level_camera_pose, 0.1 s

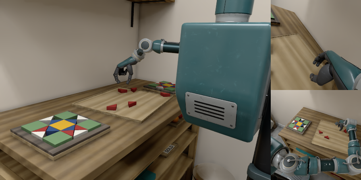R -53 237 1054, -3 100 1, -99 -4 14, 32, tips 15 23 124, 24 70 126, 6 70 126, -10 40 66, -21 39 60. Base. Camera 330, 1 26 97, 100 -5 0
R487559513497600501401496514032t500500500i500500500m500500500r500500500l500500500 B500500500

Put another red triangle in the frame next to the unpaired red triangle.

R493562528496600501402496521032l501500500
